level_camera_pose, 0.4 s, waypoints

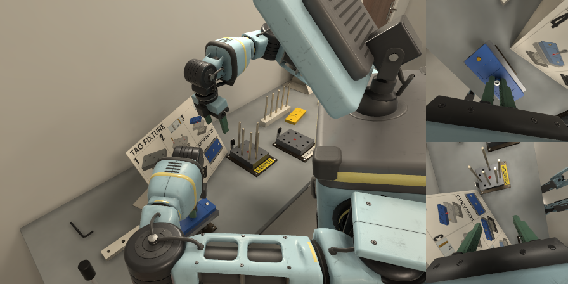R -1 513 762, 20 96 19, 69 0 -72, 68. L -79 678 537, 0 100 -1, 12 1 99, 12. Base. Camera 787, -2 61 79, 100 3 0
R500628440520596519569500428068 L480669384500600499512501599012 B500500500

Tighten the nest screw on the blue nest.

R500628441520596519570500429068 L480670384500600499583500555000 B500501500
